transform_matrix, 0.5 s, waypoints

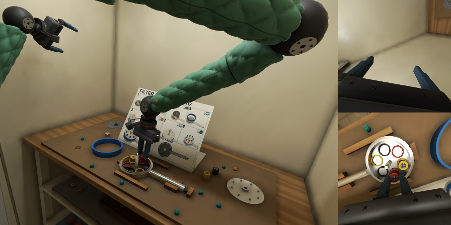R 439 -446 61, -8 7 -99, 65 76 0, 25. L 665 -44 473, 93 -31 -22, 0 58 -82, 110. Base. Camera -244 -488 486, 95 -6 -32, -2 -99 12
right matrix: -0.757 0.649 -0.078 0.439 0.645 0.761 0.068 -0.446 0.103 0.001 -0.995 0.061; gripper: 0.025
left matrix: -0.375 -0.002 0.927 0.665 -0.758 0.576 -0.305 -0.044 -0.533 -0.817 -0.218 0.473; gripper: 0.110
base: 0.000 0.000 0.000

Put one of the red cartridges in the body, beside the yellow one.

right matrix: -0.757 0.649 -0.078 0.439 0.645 0.761 0.068 -0.447 0.103 0.001 -0.995 0.057; gripper: 0.020
left matrix: -0.376 -0.003 0.927 0.665 -0.758 0.576 -0.305 -0.044 -0.533 -0.817 -0.219 0.473
base: 0.000 0.000 -0.001
